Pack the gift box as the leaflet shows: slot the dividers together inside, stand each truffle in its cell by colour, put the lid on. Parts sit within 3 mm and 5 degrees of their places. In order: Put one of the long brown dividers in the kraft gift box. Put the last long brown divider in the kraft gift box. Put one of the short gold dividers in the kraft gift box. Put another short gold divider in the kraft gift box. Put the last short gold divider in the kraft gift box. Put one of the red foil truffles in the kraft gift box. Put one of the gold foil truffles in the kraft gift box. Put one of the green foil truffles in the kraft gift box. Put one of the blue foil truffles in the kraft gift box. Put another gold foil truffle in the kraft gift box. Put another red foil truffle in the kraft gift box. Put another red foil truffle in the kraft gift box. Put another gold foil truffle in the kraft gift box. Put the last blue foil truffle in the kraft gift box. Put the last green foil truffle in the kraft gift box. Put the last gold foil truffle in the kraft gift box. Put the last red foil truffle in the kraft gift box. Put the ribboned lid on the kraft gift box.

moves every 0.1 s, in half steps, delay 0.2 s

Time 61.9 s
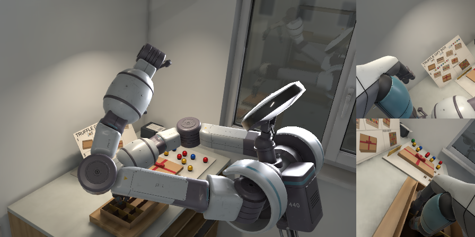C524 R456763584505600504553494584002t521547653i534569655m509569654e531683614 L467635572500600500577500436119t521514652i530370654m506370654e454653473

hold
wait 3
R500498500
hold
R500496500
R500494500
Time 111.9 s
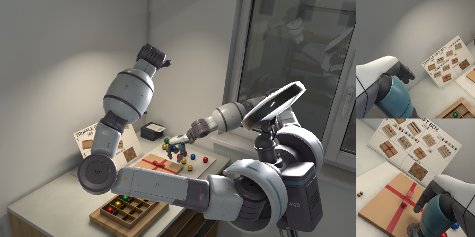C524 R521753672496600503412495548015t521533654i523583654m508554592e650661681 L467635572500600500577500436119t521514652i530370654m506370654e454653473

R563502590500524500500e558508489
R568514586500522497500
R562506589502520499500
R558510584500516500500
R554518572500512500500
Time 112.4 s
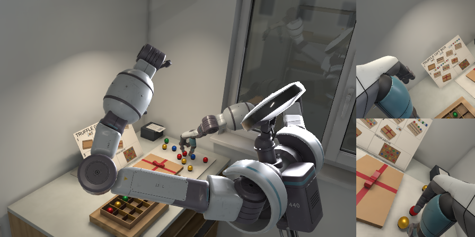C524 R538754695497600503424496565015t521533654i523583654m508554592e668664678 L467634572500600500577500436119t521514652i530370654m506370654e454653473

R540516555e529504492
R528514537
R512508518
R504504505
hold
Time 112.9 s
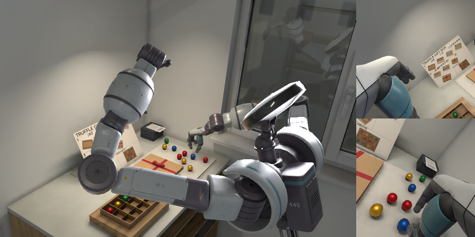C524 R549758710497600503429496570015t521533654i523583654m508554592e677666676 L467634572500600500577500436119t521514652i530370654m506370654e454653473

hold
R496512493t500498499i500501500
R491524486t500496499i499504500
R493534488
R495534494t500497500
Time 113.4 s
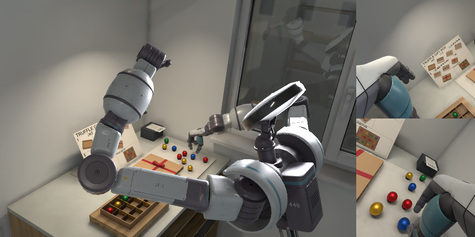C524 R548759709497600503429496570016t521532653i523584654m508554592e677667676 L467634572500600500577500436119t521514652i530370654m506370654e454653473

R497532497501500502500i500501500
R499526498
R502514499
hold
R500500500
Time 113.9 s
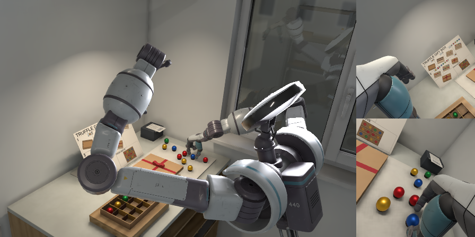C524 R547767708497600504429495570021t521529653i523587655m508554592e674669677 L467635572500600500577500436119t521514652i530370654m506370654e454653473

hold
Rt500502500i500499500
Rt500505500i500496500
hold
Rt500504500i500496500
Rt500504500i500496500
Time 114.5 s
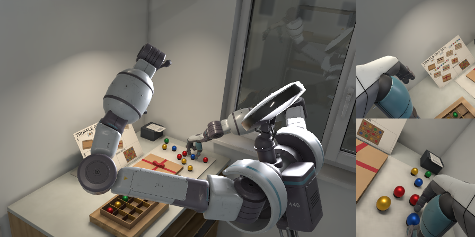C524 R547767708497600504429495570018t521532653i523585655m508554592e674670677 L467635572500600500577500436119t521514652i530370654m506370654e454653473

Ri500496500
Rt500499500i500499500
Rt500502499i500497499m500500499
Rt501504499i501496499m501500496
Rt501505499i501496499
R500496500m500500496
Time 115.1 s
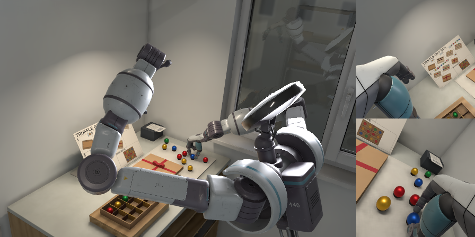C524 R547767708497600504429495570014t521534653i523582655m508554592e674670677 L467635572500600500577500436119t521514652i530370654m506370654e454653473

R500478500m500500496
R499456498m500500496
R490436488500502500500m500500496
R480428470499506498500
R461440446499510498500
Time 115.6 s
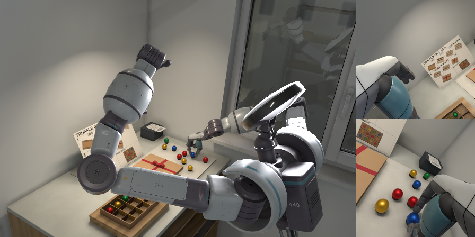C524 R547763708497600504429495570013t521535653i524581655m509554586e675669676 L467635572500600500577500436119t521514652i530370654m506370654e454653473

R445466426500512500500
R435486414502514499500e423482519
R432494411500516497500e407480519
R431494409499516498500e400482517
R433494408500514500500e394486512
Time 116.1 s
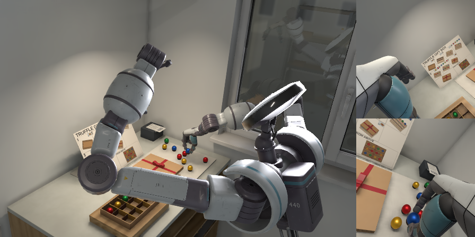C524 R537751693497600504435495576013t521535653i524581655m509554583e667665679 L467635572500600500577500436119t521514652i530370654m506370654e454653473

R435498408500514500500e391490509
R432490411500516500500e383488502
R435496408500516497500e377492497
R431492409502514499500e377490492
R435498408499514498500e376496485
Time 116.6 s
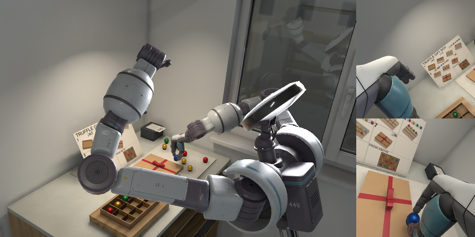C524 R519750670497600504447495584013t521535653i524581655m509554583e639662682 L467635572500600499577500436119t521514652i530370654m506370654e454653473

R434494409500516500500e376496477
R432492411500516500500e374496469
R434496409502514499500
R434494409502514499500
R435496408500514500500
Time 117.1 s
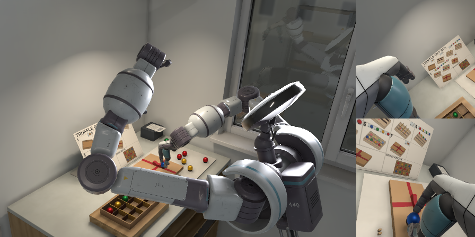C524 R502748646498600504459495591013t521535653i524581655m509554583e607660677 L467634572500600500577500436119t521514652i530370654m506370654e454653473

R432494411500516500500
R435494411499516498500
R434496409500514500500
R435500411500512500500e399506430
R440510417502510499500
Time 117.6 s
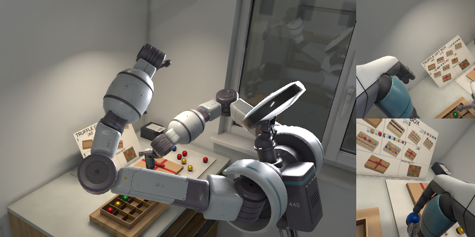C524 R484746623499600504472495596013t521535653i524581655m509554583e577662665 L467635572500600500577500436119t521514652i530370654m506370654e454653473

R446516425500506500500
R459518443501504502500
R474514465
R487508485
hold
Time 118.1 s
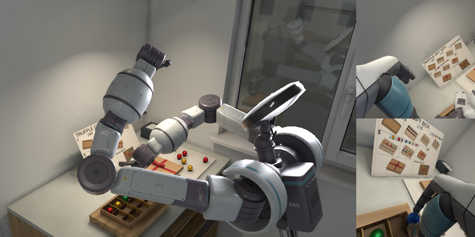C524 R469749603500600505480495598013t521535653i524581655m509554583e555666648 L467635572500600500577500437119t521514652i530370654m506370654e454653473

hold
hold
R498512501498500501500
R498526501
R498532501
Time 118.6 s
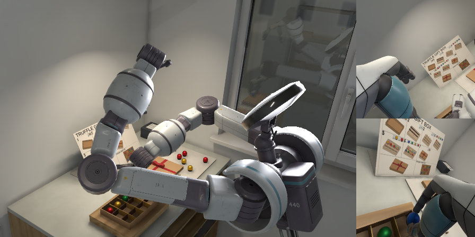C524 R468750601499600505480495598013t521535653i524581655m509554583e553667646 L467634572500600500577500436119t521514652i530370654m506370654e454653473

R498530501498498501500
R498526501
R501522502500500500500
R502512499
hold
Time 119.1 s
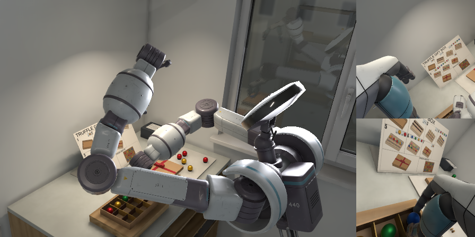C524 R467757601499600504480496598013t521535653i524581655m509554583e553671646 L467635572500600500577500436119t521514652i530370654m506370654e454653473

hold
Rt502504499
Ri500497500
Rt500501500i500499500
Rt499499500i500500499
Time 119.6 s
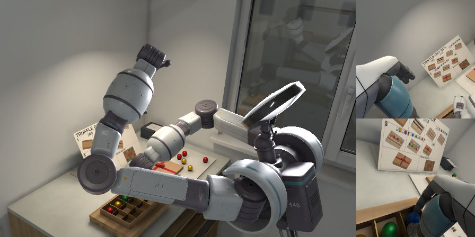C524 R467759601499600504480495598013t522535653i524581655m509554583e553672646 L467635572500600500577500436119t521514652i530370654m506370654e454653473

Ri500500499
hold
hold
hold
hold
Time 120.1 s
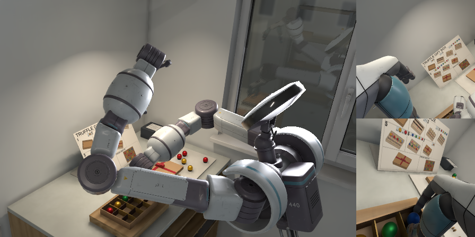C524 R467759601499600504480495598015t522533653i523582654m509554583e553672646 L467635572500600500577500436119t521514652i530370654m506370654e454653473

Rm500500503
Ri500501500m500501505
R500496500m500501505
R500476500t500499501i500501501m500501504
R504454505500498500500m500500503
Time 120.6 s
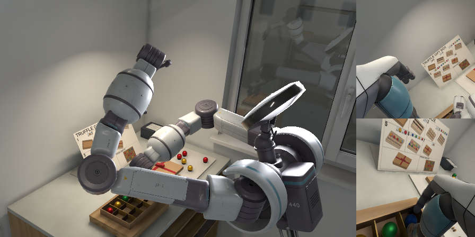C524 R467759601499600504480495598014t522534653i523582654m509554586e553672646 L467635572500600500577500436119t521514652i530370654m506370654e454653473

R522440524500494500500m500500503
R544442544500488500500
R563466565498482501500m500500502
R576492580498478501500
R584508587497476500500m500499501
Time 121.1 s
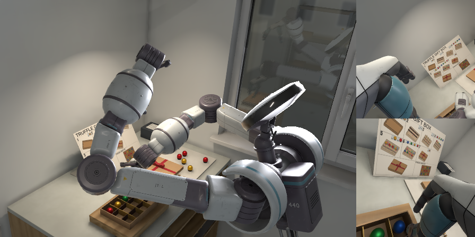C524 R472748605498600505475495597016t522533654i523583655m509555591e559664652 L467635572500600500577500436119t521514652i530370654m506370654e454653473

R584506587497476500500
R584508584497476500500
R584508584498476501500
R582506585497476503500
R582506585497476503500e653498543
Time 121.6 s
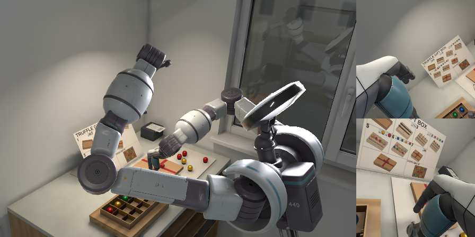C524 R493748627497600503456496589016t522533654i523583655m509554592e591661671 L467635572500600500577500436119t521514652i530370654m506370654e454653473

R582508585498476501500e656498533
R582508585498476501500e657504522
R582508585498476501500e659508512
R582508585497478503500e655514500
R582510585497478503500e653516491
